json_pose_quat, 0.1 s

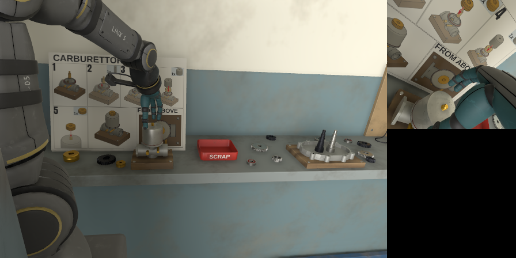R 450 -144 133, 0 1 -100, 94 -34 -1, 70, tips 13 -2 104, 20 80 105, 5 81 105. Base. Camera -227 -163 376, 92 -14 -36, -13 -99 6
{"arm": {"position": [0.450, -0.144, 0.133], "rotation": [0.003, -0.818, -0.575, 0.000], "gripper": 0.070, "thumb": [0.013, -0.002, 0.104], "index": [0.020, 0.080, 0.105], "middle": [0.005, 0.081, 0.105]}, "base": [0.000, 0.000, 0.000]}

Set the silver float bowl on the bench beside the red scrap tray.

{"arm": {"position": [0.447, -0.147, 0.110], "rotation": [0.003, -0.824, -0.566, 0.000], "gripper": 0.069, "thumb": [0.013, -0.002, 0.105], "index": [0.020, 0.081, 0.105]}}
